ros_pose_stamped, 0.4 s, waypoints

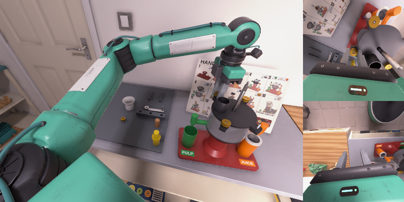R 545 -391 361, 0 0 -100, -50 87 0, 43. L 605 90 255, 0 0 -100, -76 -65 0, 25. Base. Head 36 40. Camera 124 48 565, 62 45 -64, 59 -81 0
right_pose: {position: {x: 0.5453, y: -0.3910, z: 0.3610}, orientation: {x: 0.257, y: -0.966, z: -0.001, w: 0.001}}
right_gripper: {position: 0.0425}
left_pose: {position: {x: 0.6052, y: 0.0899, z: 0.2555}, orientation: {x: 0.907, y: -0.421, z: 0.000, w: 0.000}}
left_gripper: {position: 0.0249}
base: {forward: 0.0000, left: 0.0000, turn_left: 0.000}
head: {pan: 0.630, tilt: 0.698}

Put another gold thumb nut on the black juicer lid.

right_pose: {position: {x: 0.5451, y: -0.3910, z: 0.3612}, orientation: {x: 0.257, y: -0.966, z: 0.000, w: 0.001}}
left_pose: {position: {x: 0.6059, y: 0.0903, z: 0.2544}, orientation: {x: 0.924, y: -0.382, z: -0.001, w: 0.000}}
left_gripper: {position: 0.0399}
base: {forward: 0.0000, left: 0.0001, turn_left: 0.000}
head: {pan: 0.629, tilt: 0.698}
